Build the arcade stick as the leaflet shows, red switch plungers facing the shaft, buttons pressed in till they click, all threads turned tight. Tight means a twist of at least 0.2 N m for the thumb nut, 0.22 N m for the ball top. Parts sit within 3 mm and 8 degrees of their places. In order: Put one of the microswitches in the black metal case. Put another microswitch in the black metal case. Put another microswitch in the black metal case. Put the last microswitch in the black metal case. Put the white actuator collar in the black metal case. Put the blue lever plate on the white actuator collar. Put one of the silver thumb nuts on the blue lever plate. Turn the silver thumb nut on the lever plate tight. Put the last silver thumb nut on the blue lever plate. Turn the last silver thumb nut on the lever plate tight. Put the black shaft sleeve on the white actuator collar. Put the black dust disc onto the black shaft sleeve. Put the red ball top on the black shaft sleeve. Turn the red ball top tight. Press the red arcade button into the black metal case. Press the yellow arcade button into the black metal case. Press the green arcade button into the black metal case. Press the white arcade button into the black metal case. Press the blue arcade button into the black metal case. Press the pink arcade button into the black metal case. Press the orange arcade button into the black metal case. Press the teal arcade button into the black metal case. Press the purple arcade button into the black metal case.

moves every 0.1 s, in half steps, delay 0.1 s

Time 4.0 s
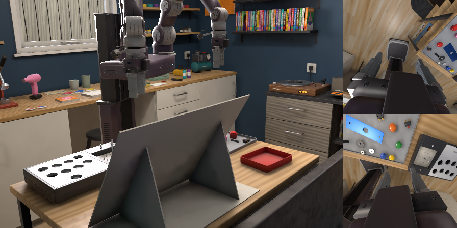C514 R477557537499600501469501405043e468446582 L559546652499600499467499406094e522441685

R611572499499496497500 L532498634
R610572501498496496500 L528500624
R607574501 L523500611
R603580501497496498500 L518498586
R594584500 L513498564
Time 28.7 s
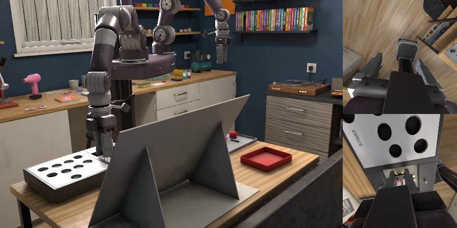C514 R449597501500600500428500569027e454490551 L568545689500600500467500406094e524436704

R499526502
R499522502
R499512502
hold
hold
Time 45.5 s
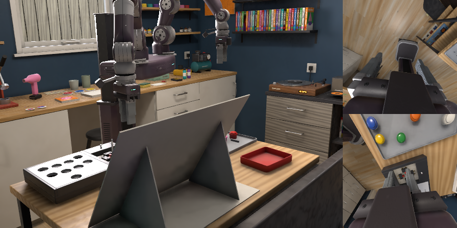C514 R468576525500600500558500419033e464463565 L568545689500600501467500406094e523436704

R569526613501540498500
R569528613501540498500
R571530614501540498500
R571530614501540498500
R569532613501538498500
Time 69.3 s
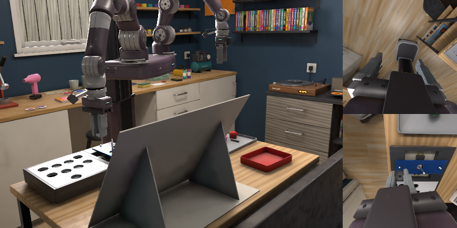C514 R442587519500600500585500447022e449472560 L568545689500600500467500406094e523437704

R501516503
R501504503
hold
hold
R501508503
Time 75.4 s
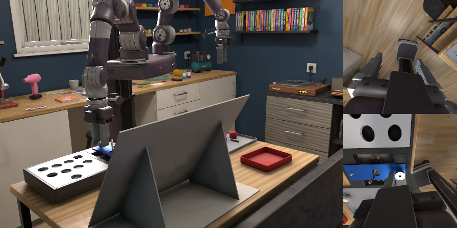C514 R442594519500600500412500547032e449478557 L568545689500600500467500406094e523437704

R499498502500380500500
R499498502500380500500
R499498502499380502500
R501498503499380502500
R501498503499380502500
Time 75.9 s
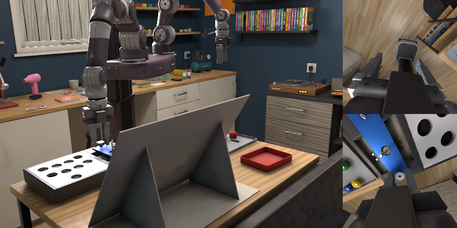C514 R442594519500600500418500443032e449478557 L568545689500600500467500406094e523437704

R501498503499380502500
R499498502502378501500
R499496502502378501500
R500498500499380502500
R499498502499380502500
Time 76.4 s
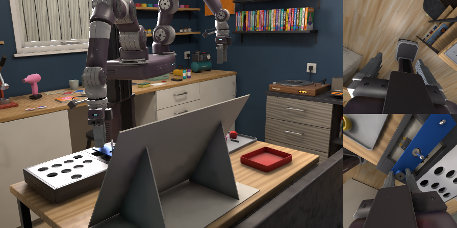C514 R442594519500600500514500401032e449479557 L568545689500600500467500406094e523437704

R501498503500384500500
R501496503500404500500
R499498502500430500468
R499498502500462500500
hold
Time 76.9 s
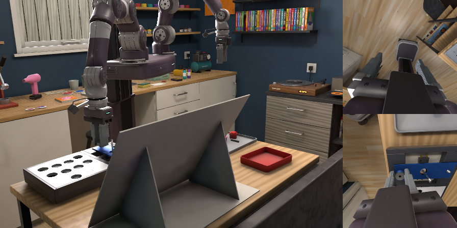C514 R442594519500600501584500445023e449479557 L568545689500600500467500406094e523437704

hold
R499498502500508500500
R499498502500550500500
R499498502498594499500
R499498502498616499500
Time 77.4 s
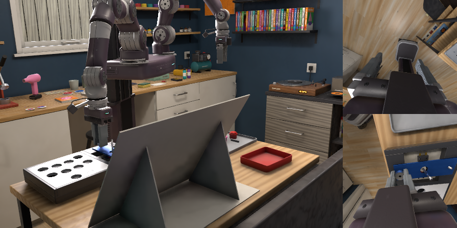C514 R442594519500600500570500428022e449479557 L568545689500600500467500406094e523437704

R499498502498620499500
R499498502498620499500
R499498502498620499500
R499498502498620499500
R499498502498620499500
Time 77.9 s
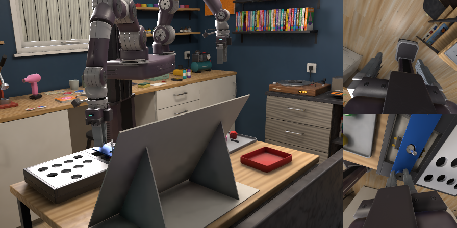C514 R442594519500600500469500405022e449479557 L568545689500600500467500406094e523437704

R499498502498620499500
R499498502498622499500
R499498502498622499500
R499498502498620499500
R499498502498620499500
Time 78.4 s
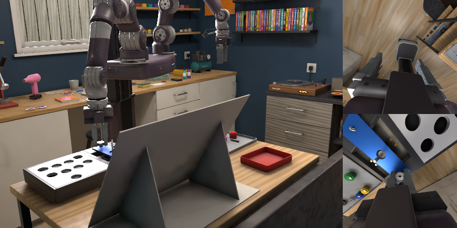C514 R442594519500600501401500485022e449479557 L568545689500600500467500406094e523437704

R499498502498620499500
R499498502498620499500
R499498502498620499500
R499498502498620499500
R499498502498622499500
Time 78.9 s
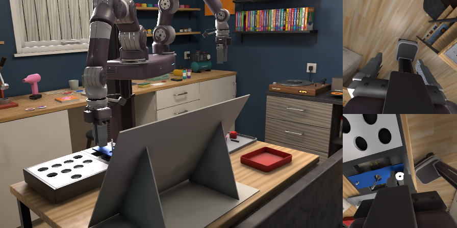C514 R442594519500600501442499581022e449479557 L568545689500600500467500406094e523437704

R499498502497622501500
R499498502497620501500
R499498502498620499500
R499498502498620499500
R499498502497620501500
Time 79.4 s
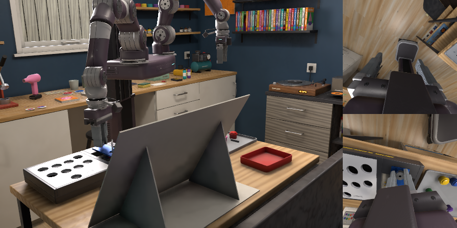C514 R442594519500600501546499589022e449479557 L568545689500600500467500406094e523437704

R499498502497616501500
R499498502498596499500
R499498502498570499500
R499498502499538502500
R499498502500514500500
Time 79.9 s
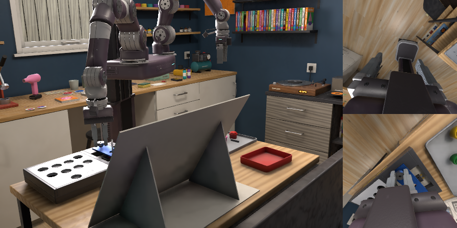C514 R442594519500600501597500524022e449479557 L568545689500600500467500406094e523437704

hold
hold
R499498502500500500510
hold
hold
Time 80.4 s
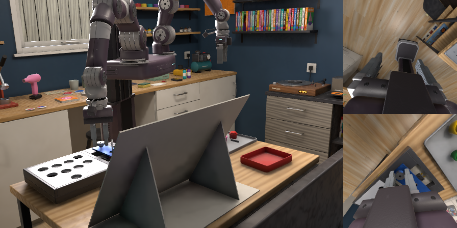C514 R442594519500600501598500522032e449479557 L568545689500600500467500406094e523437704

hold
R501498503499492502500
R501498503499450502500
R501498503500406500500
R499498502500384500500
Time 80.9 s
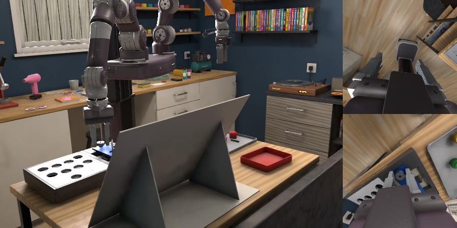C514 R442595519500600500590500544032e449479557 L568545689500600500467500406094e523437704

R499498502500380500500
R499498502500380500500
R501498503500380500500
R501498503500380500500
R501496503499380502500
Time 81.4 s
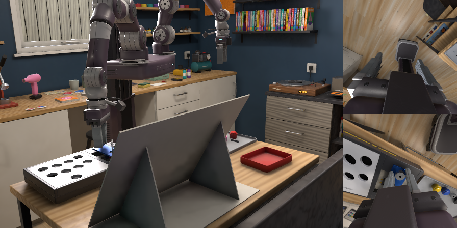C514 R442595519500600500502500600032e449479557 L568545689500600500467500406094e523437704

R499498502499380502500
R499498502502380501500
R499498502502378501500
R499498502500378500500
R501498503499380502500
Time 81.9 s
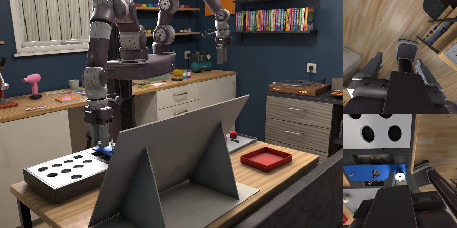C514 R442595519500600500412500547032e449479557 L568545689500600500467500406094e523437704

R501498503499380502500
R501498503501380503500
R499498502502380501500
R499498502502380501500
R499498502500380500500
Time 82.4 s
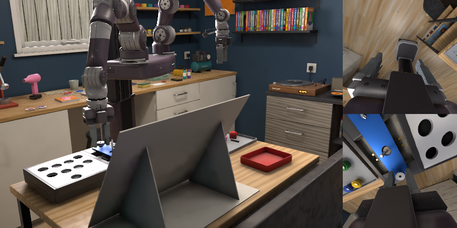C514 R442595519500600500418500443032e449479557 L568545689500600500467500406094e523437704

R501498503499380502500
R499496502499380502500
R499498502499380502500
R499498502500380500500
R501498503500380500500
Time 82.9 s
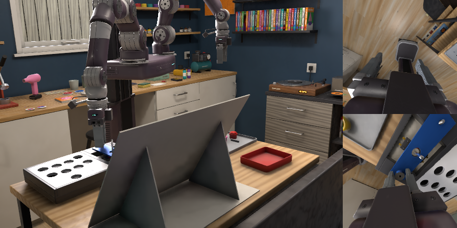C514 R442595519500600500513500401032e449479557 L568545689500600500467500406094e523437704

R501498503499382502500
R501498503499404502500
R499498502500430500468
R499498502500462500500
hold
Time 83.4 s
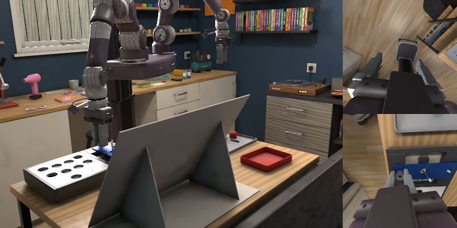C514 R442595519500600500583500445023e449479558 L568545689500600500467500406094e523437704

hold
R499498502500508500500
R499498502500548500500
R499498502500594500500
R499498502500616500500
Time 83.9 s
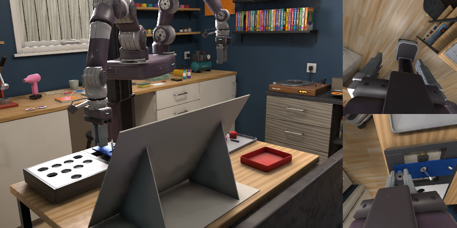C514 R442595519500600500570500429022e449479558 L568545689500600500467500406094e523437704

R499498502498620499500
R499498502498620499500
R499498502498620499500
R499498502498622499500
R499498502498622499500
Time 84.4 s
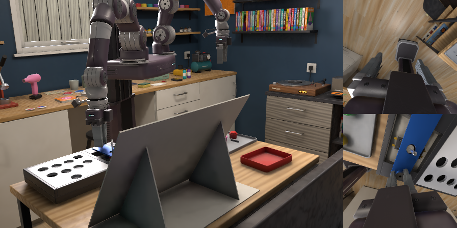C514 R442595519500600500469500405022e449479557 L568545689500600500467500406094e523437704

R499498502498620499500e497496493 Le500502500
R499498502498620499500
R499498502498620499500
R499498502498620499500
R499498502498620499500
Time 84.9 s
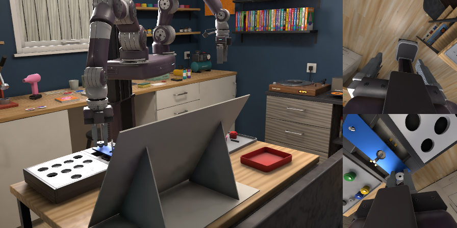C514 R442595519499600501401500485022e449479557 L568545689500600500467500406094e523437704

R499498502497620498500
R499498502497620498500
R499498502498622499500
R499498502498622499500
R499498502498620499500
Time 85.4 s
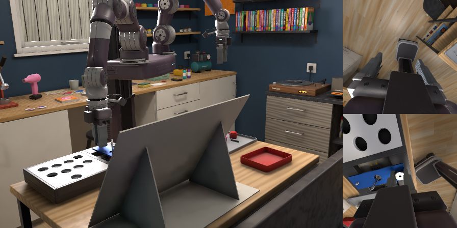C514 R442595519499600501442499581022e449479557 L568545689500600500467500406094e523437704

R499498502498620499500
R499498502498620499500
R499498502497620498500
R499498502497620498500
R499498502498620499500
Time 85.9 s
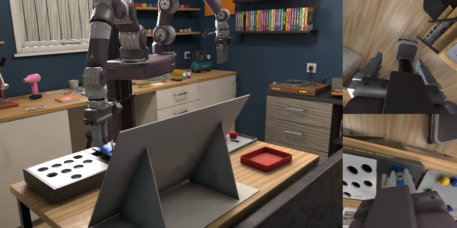C514 R442595519500600501546499589022e449479557 L568545689500600500467500406094e523437704

R499498502500616500500
R499498502500596500500
R499498502498570499500
R499498502498538499500
R499498502500514500500
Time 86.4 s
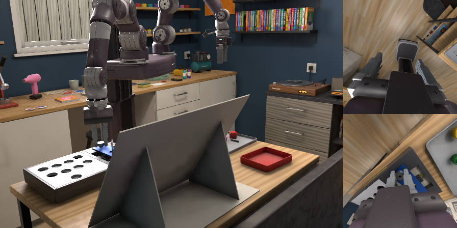C514 R442595519500600500597500525022e449479557 L568545689500600500467500406094e523437704

hold
hold
R499498502500500500510
hold
hold
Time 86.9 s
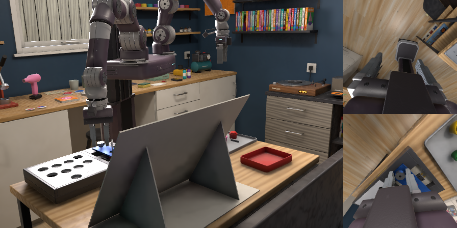C514 R442595519500600500598500522032e449479557 L568545689500600500467500406094e523437704

R501498503
R501498503500492500500
R501498503500450500500
R499498502499406502500
R499498502499384502500
R501498503500380500500
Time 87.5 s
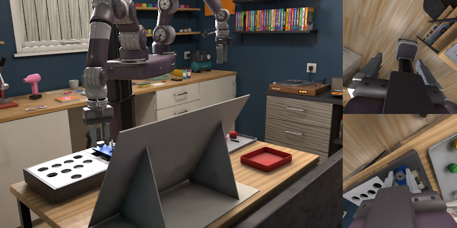C514 R442595519500600500584500554032e449479557 L568545689500600500467500406094e523437704

R501498503500380500500
R499498502500380500500
R499498502502380501500
R499498502501380503500
R501498503500380500500
